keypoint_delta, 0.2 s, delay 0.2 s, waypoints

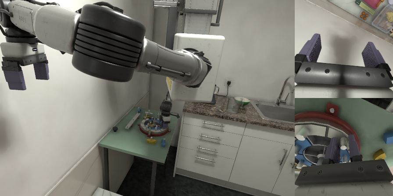R 177 688 1165, 0 100 0, 21 0 -98, 23. L -327 145 466, 0 100 0, -3 0 -100, 94. Base. Camera 1572, 2 36 93, 100 -6 0

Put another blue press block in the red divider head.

R500450460498500511502500489 L501499500 B499500500
